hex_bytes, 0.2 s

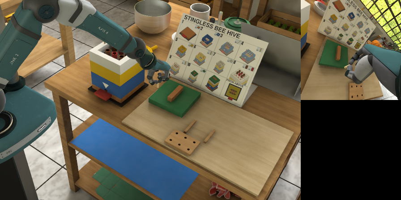R 67 879 1104, 1 100 0, 88 -1 48, 0, tips 18 35 106, 19 53 108, 7 44 65. Base. Camera 1053, 2 66 75, 100 -4 0

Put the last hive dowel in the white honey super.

9F179D6FB7FC7FA72BFEA800800800800800800800800800800800800
